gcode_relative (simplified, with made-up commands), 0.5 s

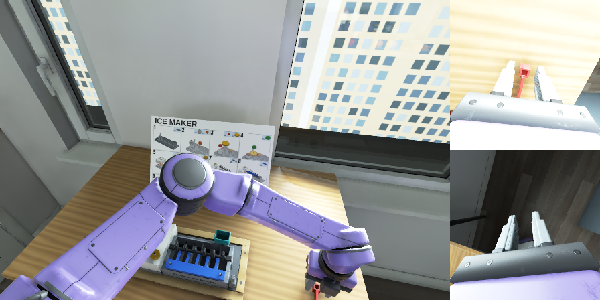R 309 -549 233, 23 -30 -93, -78 -62 0, 27. L 409 -124 21, 0 0 -100, 1 -100 0, 37. Base. Camera 131 29 641, 73 27 -63, 34 -94 0

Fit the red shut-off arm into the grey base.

T2 G91 G1 X-0.2 Y0.8 Z-0.1 A0.0 B0.0 C0.0 S0.5
